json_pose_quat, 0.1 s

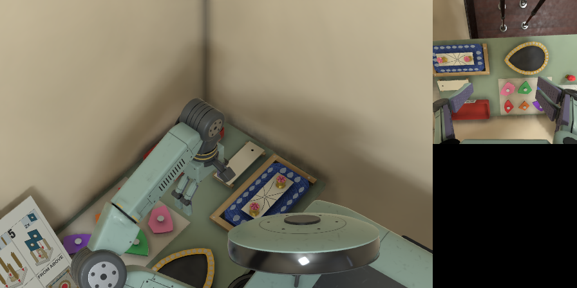R 483 -166 239, 0 0 -100, 12 99 0, 113. Base. Camera -103 618 1559, 37 -53 -76, -81 -58 1
{"arm": {"position": [0.483, -0.166, 0.239], "rotation": [0.000, 0.058, 0.998, -0.001], "gripper": 0.113}, "base": [0.000, 0.000, 0.000]}

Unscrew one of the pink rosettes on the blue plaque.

{"arm": {"position": [0.471, -0.205, 0.209], "rotation": [0.000, 0.239, 0.971, -0.001], "gripper": 0.073}}
